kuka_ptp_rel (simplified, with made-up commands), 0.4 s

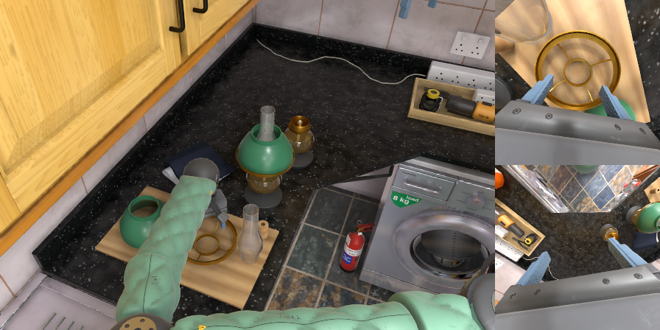R joints 140 48 -114 102 -56 98 -131, 687 -273 554, 0 0 -100, 0 100 0, 110. L joints 99 64 -111 110 -91 76 -146, 715 399 83, 0 0 -100, 20 98 0, 88. Torso joints 716. Base. Camera 53 752 1027, 58 -43 -69, -59 -81 1

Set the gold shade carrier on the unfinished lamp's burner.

L: PTP_REL {A1 -0.76, A2 -0.05, A3 -0.15, A4 -0.08, A5 -0.58, A6 -0.69, A7 0.11}
